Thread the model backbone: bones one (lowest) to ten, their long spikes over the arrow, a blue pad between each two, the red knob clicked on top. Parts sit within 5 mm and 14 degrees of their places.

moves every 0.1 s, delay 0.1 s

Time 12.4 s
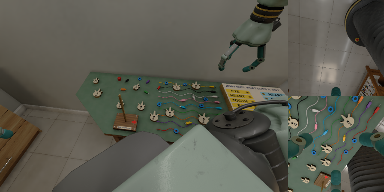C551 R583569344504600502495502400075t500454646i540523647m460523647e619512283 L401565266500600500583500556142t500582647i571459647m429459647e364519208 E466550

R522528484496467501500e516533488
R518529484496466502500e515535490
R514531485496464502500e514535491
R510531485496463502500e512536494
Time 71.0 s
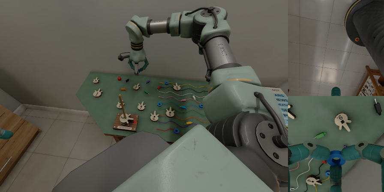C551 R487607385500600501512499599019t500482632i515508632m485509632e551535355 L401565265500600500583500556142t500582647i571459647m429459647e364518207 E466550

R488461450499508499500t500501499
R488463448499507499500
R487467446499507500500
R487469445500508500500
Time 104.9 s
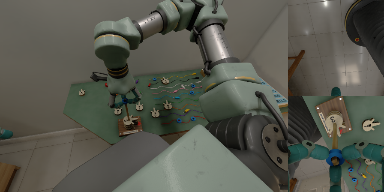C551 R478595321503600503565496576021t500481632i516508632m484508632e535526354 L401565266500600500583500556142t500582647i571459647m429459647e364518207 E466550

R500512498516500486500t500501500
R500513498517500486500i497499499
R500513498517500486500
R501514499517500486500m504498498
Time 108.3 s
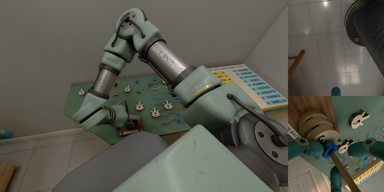C551 R479622322537582544553443563037t500473632i523513633m478513632e492534342 L401565266500600500583500556142t500582647i571459647m429459647e365518207 E466550

R494441499493495501500
R494436506492493501500
R496438515491493502500t500496500i503502500m496502500
R499446530491493502500t500492504i510506508m489506508
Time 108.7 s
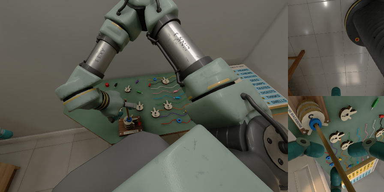C551 R476600324532586538548450572038t500473632i524513633m477514632e503516342 L401565266500600500583500556142t500582647i571459647m429459647e365518208 E466550

R503457543492493502500t500487511i513508512m487508512
R508473554492492502500t500489511i510506510
R512488560492492502500m495503505
R516502562492492502500t500496503
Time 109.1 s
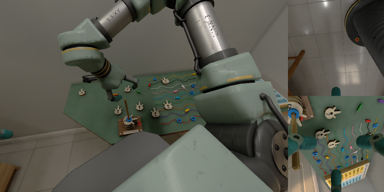C551 R478589341527591531542460581067t500460644i536521644m464521644e523508345 L401565266500600500583500556142t500582647i571459647m429459647e364518207 E466550

R519511562493492502500t500498500
R522518559493492502500t500500499
R523523557493492503500t500500499
R525526554493492503500t500499500
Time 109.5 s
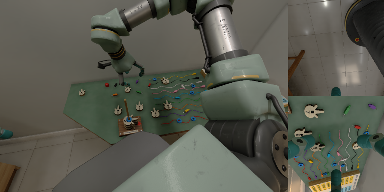C551 R484595363522595524535469588068t500459644i536521644m463521644e538515350 L401565266500600500583500556142t500582647i571459647m429459647e364518207 E466550

R526529552494491503500t500499501
R528531550494491503500
R530533548494491504500
R532533545494492504500
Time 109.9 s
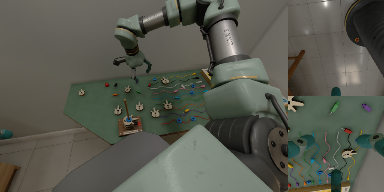C551 R494607381516597517526479594068t500458645i536521644m463521644e549525353 L401565265500600500583500556142t500582647i571459647m429459647e364518207 E466550

R534534543494492504500
R537535539494492504500
R540536536494491504500
R545535531494491504500
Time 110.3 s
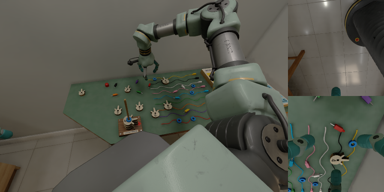C551 R506620396509599510517488598068t500458645i536521644m463521644e557536354 L401565265500600500583500556142t500582647i571459647m429459647e364518207 E466550

R548534525494491504500
R552532517495492505500
R554529509495492505500
R551523501496493504500
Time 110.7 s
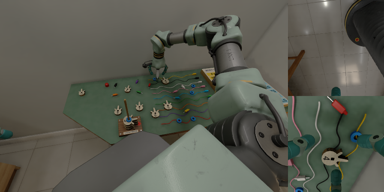C551 R524632403503600503507497600068t500458645i536521644m463521644e567545353 L401565265500600500583500556142t500582647i571459647m429459647e364518207 E466550

R543516495496494503500
R527508494498496502500
hold
hold
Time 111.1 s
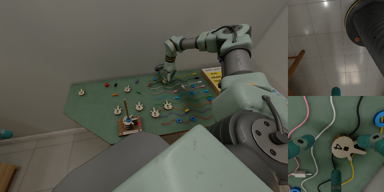C551 R536637402500600500501500600068t500458645i536521644m463521644e574549350 L401565266500600500583500556142t500582647i571459647m429459647e364518207 E466550

hold
hold
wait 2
R500497498
hold
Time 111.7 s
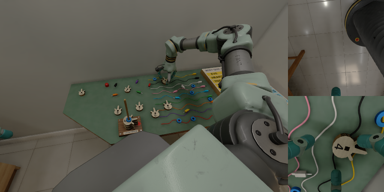C551 R536637402500600500501500600068t500458645i536521644m463521644e574548350 L401565266500600500583500556142t500582647i571459647m429459647e364518207 E466550

hold
hold
R500508498
R500517498500501500500
R500522498
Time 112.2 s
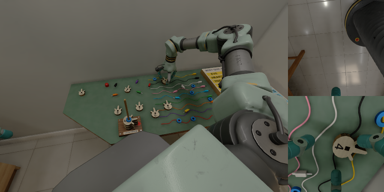C551 R536639402500600500502500600068t500458645i536521644m463521644e574550351 L401565266500600500583500556142t500582647i571459647m429459647e364518207 E466550

R500520499
R500514499
R500509499t500503496i496498495m504498495
R500505499t500508493i490494488m511494488
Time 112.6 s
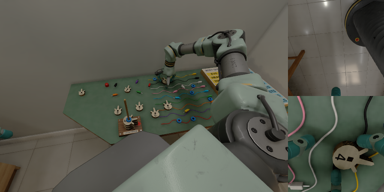C551 R536646402500600499502501600068t500458645i536521644m464521644e572553351 L401565266500600500583500556142t500582647i571459647m429459647e364518207 E466550

R500504499t500512489i490494489m510494489
R500502499t500509496i499499500m501499500
R500501499t500500503i497500504m502499504
hold
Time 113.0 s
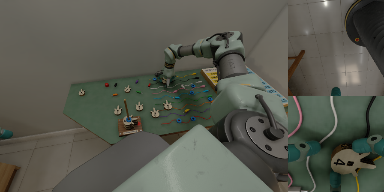C551 R536648402500600500502500600051t500470636i531516637m469517637e572554351 L401565266500600500583500556142t500582647i571459647m429459647e364518207 E466550

Rt500499500i495498498m505498498
Ri495498497m505498497
hold
hold
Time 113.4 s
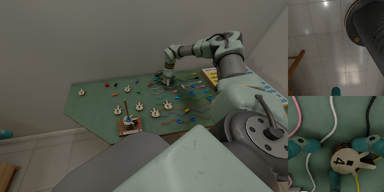C551 R536648402500600500502500600050t500468638i530515638m470516638e572554351 L401565266500600500583500556142t500582647i571459647m429459647e364518207 E466550

hold
hold
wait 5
R500484498500503500500
R499468497500506500500
